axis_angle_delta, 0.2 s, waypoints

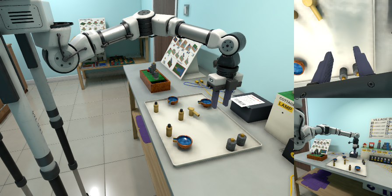R 766 -251 913, 0 1 -100, 100 -8 0, 39. Base. Camera 315 -689 1262, 29 83 -48, 93 -35 -4

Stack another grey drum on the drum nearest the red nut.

position: 0.7 -6.0 -1.3; rotation: -0.60 -0.80 -0.03 0.4
base: 0.0 0.0 0.0
